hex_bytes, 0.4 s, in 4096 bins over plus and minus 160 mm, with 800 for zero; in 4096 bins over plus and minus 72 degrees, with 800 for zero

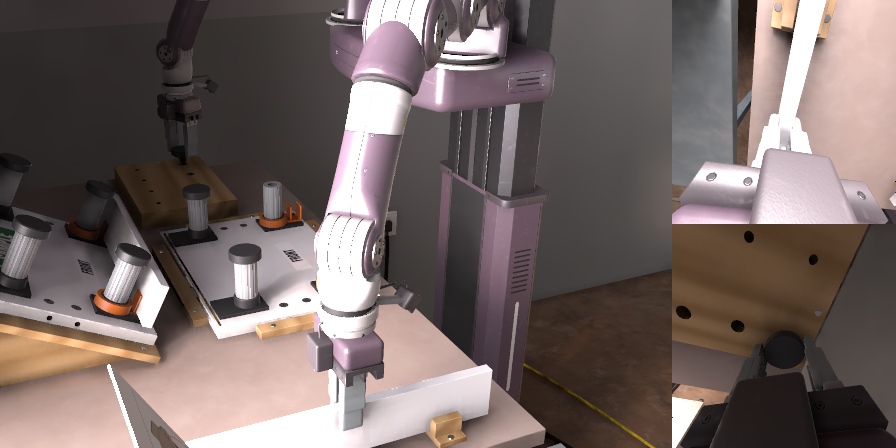R -348 596 1791, 1 100 0, -78 0 63, 50. L 18 606 817, 0 100 0, -40 0 91, 15. Base. Camera 671, 0 40 92, 100 -1 0

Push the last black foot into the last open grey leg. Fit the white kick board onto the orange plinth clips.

9013D86798008008009177FE7FB802800800800FFF800800800
